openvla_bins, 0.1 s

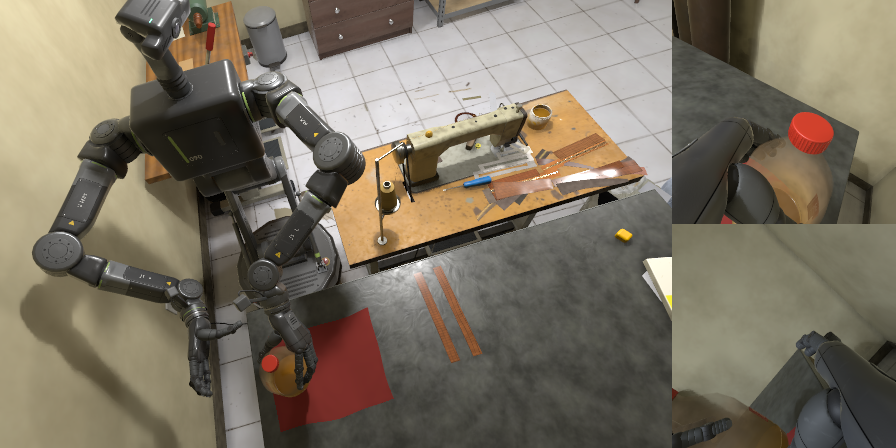R -259 322 878, 93 25 -28, -36 84 -41, 96, tips 15 -36 107, 21 130 107, 4 130 108, -13 131 104, -30 123 86. L -119 328 820, -26 93 27, -88 -34 33, 93, tips 14 11 123, 20 -98 126, 3 -95 127, -12 -97 121, -28 -98 106. Camera 1039, -14 -49 -86

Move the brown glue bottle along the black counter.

128 128 128 128 128 128 255 128 128 128 128 128 128 128 128 128 128 128 128 128 128 128 128 128 128 128 128 128 206 128 128 128 128 128 128 128 128 128 128 128 128 128 128 128
